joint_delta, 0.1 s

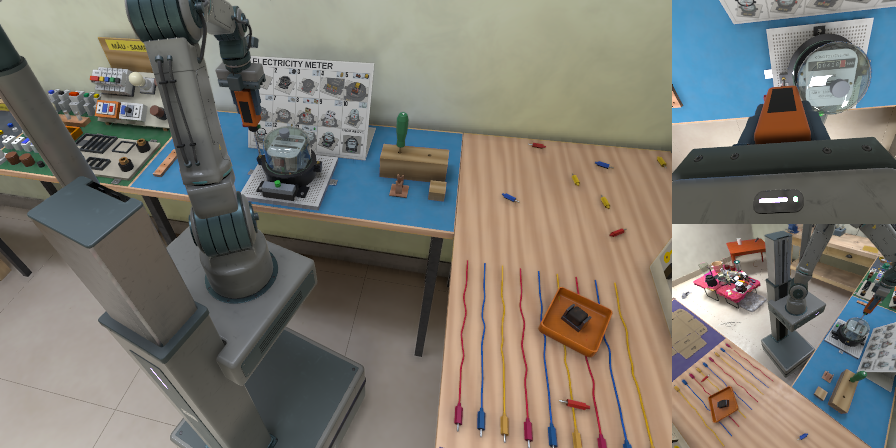R joints -45 10 -15 110 2 60 14, 425 221 228, 1 -1 -100, 26 -96 1, 42. Torso joints 455. Base. Camera -325 -519 824, 58 38 -72, 50 -87 -6

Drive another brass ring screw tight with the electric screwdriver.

R501503500506502491499490 B500500500
